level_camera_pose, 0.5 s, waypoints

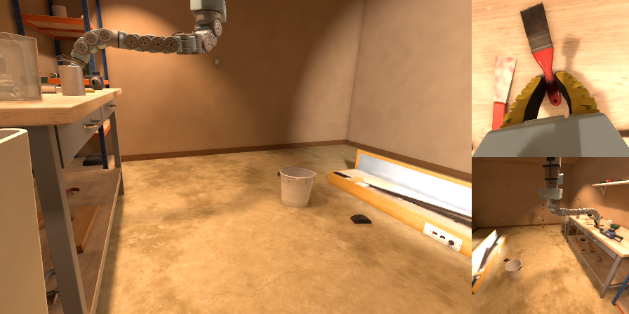R -883 39 1394, -37 90 -21, -50 -1 87, 18. Base. Camera 929, 0 27 96, 100 -2 0
R279510598463590479450499587018 B500500500

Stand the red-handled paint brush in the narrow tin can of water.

R281494594459589481440490580006
